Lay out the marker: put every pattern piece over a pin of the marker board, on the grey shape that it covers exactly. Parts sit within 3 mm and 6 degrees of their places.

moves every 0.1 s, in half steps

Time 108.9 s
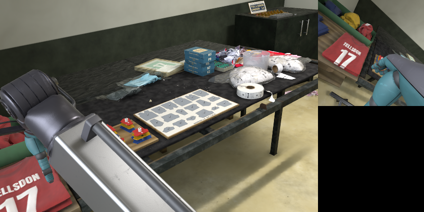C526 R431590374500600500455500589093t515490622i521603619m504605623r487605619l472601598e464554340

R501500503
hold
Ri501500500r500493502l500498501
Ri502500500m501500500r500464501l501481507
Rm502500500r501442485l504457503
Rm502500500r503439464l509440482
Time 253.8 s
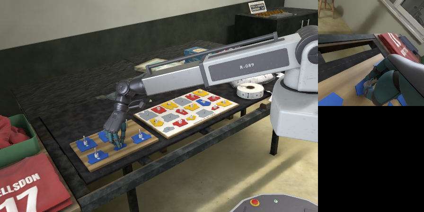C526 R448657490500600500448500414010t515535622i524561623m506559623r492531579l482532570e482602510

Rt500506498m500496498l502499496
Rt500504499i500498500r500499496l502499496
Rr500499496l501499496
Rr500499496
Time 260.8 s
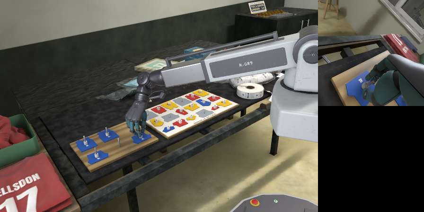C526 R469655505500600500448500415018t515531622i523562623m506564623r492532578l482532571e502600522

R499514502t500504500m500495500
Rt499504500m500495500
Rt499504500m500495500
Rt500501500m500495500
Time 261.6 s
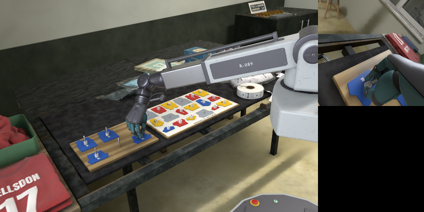C526 R469658505500600500448500414010t515535622i523560622m506559623r492532578l482532571e502601521

Rt501507498i500501500m500494499r500499497l501500498
Rt501508498r500499496l502499496
Rt500506498r500499496
Rt500506498r500499496l502499496
Rr500499496l501499496
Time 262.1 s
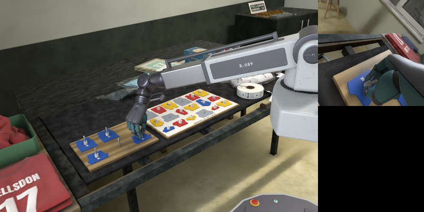C526 R469658505500600500448500414008t516536622i523561622m507557623r492531574l483531566e502601522

R499500502m499496498r500499496l501499496
R499490502r500499496l501500497
R499476502r500499496
R499464502t499503499i500501500m500497498r500500496
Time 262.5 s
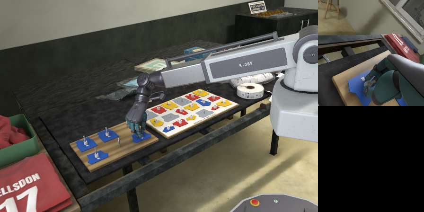C526 R469655505500600500449500414008t516537621i523561622m506557623r492529570l483530562e502599521

R499454502l500501500
R499446502r499500499l500501502
R503442504m500496499r499500500
R524456516
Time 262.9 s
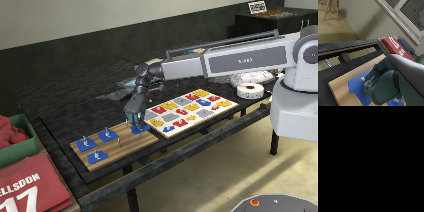C526 R469644506500600500448500414008t516537622i523562622m506558623r492529569l483531562e503590521

R552474531
R579490549
R600498561
R608504567
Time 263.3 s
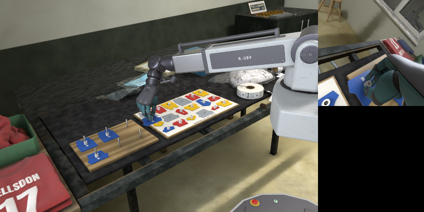C526 R485641515499600500448500414009t516536622i523562622m506557623r492530570l483531562e518587529

R610510568501498498500i500499500
R611514569t499504498
R611516569501498498500t499505498m500495498r500500498l501500500
R610516568t499506498i500499500r500500497l501500499
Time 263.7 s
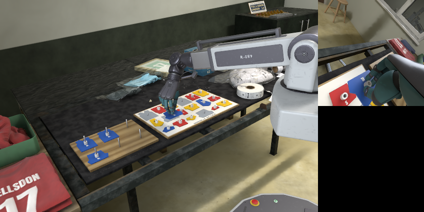C526 R509643529499600500449500414008t515536621i523561622m506557623r492530570l483531562e539588539

R609518570499498497500r500500496l501500498
R610518570
R610516568501498498500r500500496
R598518560
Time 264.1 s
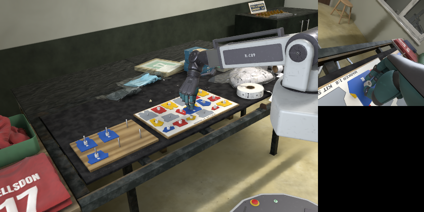C526 R533647544499600499450499414008t515537621i523561622m506557623r492530567l483531560e558591551

R580520551
R553522537502498496500
R532520522
R513512510
